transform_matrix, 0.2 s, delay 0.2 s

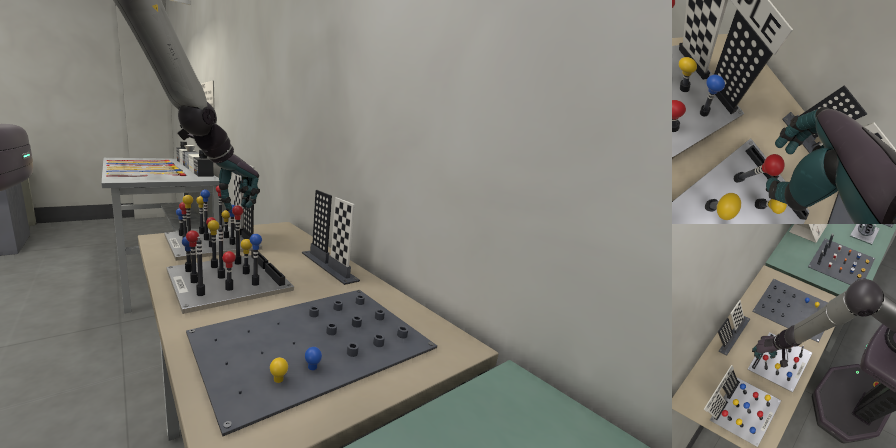R 491 328 998, 0 0 -100, 87 49 0, 38, tips 14 20 124, 24 73 125, 6 74 125, -10 41 60, -22 40 54. Base. Camera 369 -553 1208, 40 87 -27, 91 -40 8
matrix: -0.489 0.872 -0.003 0.491 0.872 0.489 -0.001 0.328 0.000 -0.003 -1.000 0.998; gripper: 0.038; thumb: 0.014 0.020 0.124; index: 0.024 0.073 0.125; middle: 0.006 0.074 0.125; ring: -0.010 0.041 0.060; little: -0.022 0.040 0.054
base: 0.000 0.000 0.000

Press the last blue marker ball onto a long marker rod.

matrix: -0.417 0.909 0.001 0.503 0.909 0.417 -0.002 0.242 -0.002 0.000 -1.000 1.019; thumb: 0.015 0.020 0.124; middle: 0.006 0.073 0.125; ring: -0.010 0.040 0.066; little: -0.022 0.039 0.059
